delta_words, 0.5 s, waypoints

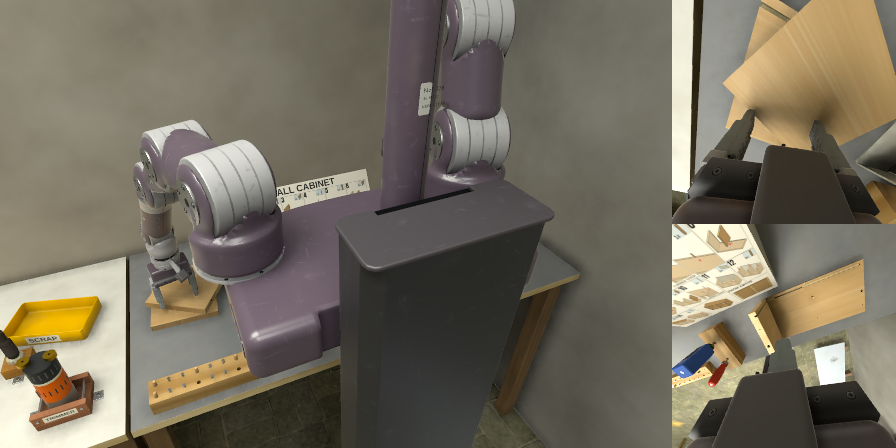R 157 535 948, 0 100 -1, 98 0 19, 0. L -444 811 827, 0 100 1, 84 0 55, 80. Base. Camera 1659, -1 57 82, 100 2 0

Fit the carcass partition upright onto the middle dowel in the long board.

R left 1 L right 4 down 5 near 22 tipnear 1 cw 26 B500500500
